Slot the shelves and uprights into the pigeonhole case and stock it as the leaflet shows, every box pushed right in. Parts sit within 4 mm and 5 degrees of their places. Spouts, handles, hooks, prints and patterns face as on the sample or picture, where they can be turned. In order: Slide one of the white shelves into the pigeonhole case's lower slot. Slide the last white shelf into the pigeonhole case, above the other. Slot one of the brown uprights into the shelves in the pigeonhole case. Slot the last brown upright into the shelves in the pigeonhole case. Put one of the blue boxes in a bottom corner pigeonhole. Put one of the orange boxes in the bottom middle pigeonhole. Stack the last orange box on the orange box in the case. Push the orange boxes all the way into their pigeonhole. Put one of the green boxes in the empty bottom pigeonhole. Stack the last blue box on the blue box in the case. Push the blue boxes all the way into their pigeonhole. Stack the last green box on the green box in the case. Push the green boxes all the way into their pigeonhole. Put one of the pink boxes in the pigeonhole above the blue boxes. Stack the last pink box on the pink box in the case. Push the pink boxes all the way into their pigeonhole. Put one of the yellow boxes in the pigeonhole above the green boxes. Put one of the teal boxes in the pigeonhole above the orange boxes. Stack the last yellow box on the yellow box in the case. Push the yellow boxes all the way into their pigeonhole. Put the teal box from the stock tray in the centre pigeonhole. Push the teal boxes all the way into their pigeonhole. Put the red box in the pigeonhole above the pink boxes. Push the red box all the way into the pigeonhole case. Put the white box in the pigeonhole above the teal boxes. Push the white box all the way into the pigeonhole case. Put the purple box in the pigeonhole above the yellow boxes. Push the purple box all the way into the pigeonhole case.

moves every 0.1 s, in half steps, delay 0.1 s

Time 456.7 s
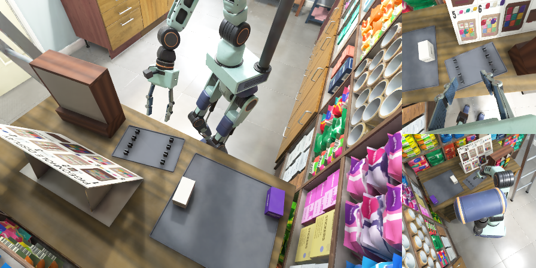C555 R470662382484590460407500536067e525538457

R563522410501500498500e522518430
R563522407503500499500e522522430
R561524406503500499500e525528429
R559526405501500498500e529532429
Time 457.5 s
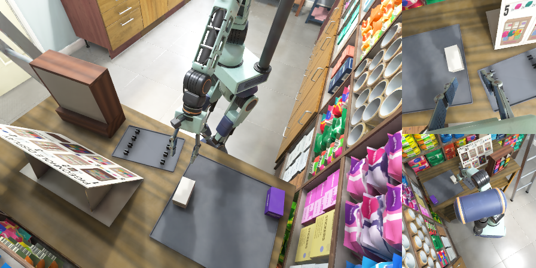C555 R495673342486592464407500536067e536550427

R517522459501500498500
R506510481
hold
R501500503
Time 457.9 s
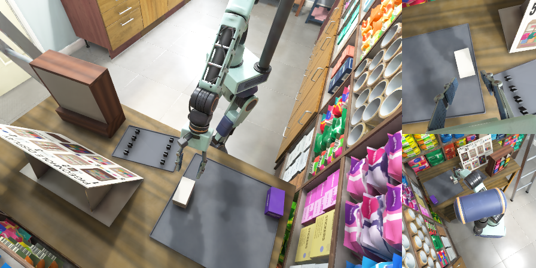C555 R500678332486593465407500536067e538556418

hold
hold
hold
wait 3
R501514494
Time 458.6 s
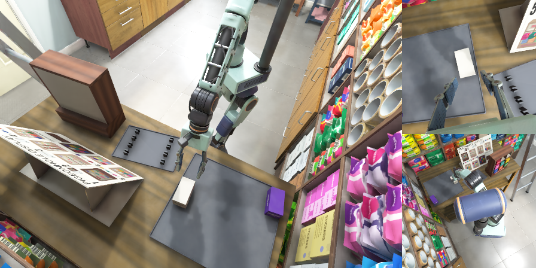C555 R500678332487593465407500536067e538556418

R503528486
R499544481
R496550479
R493550480
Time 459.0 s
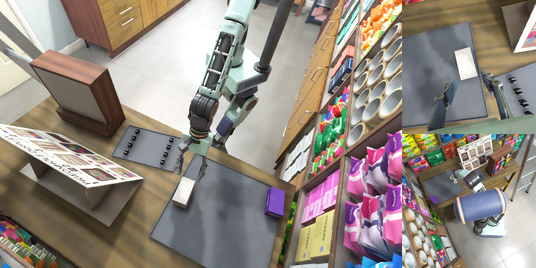C555 R500683330487593465407500536067e537559415

R494544483
R497528489
R499514495
hold
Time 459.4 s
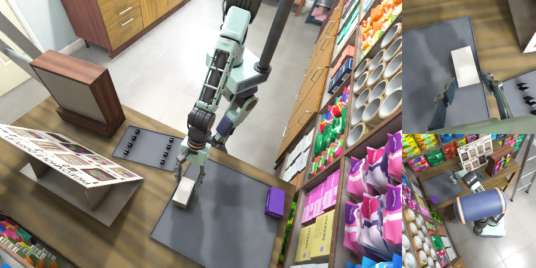C555 R499693326487593465407500536067e535566409

hold
R501500503500500500483
hold
R500500500
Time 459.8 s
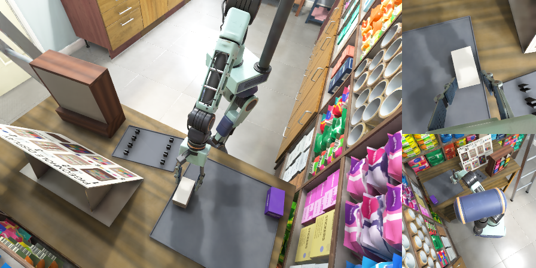C555 R499693326487593465407500536067e535566409

hold
hold
hold
R500482500500500500497
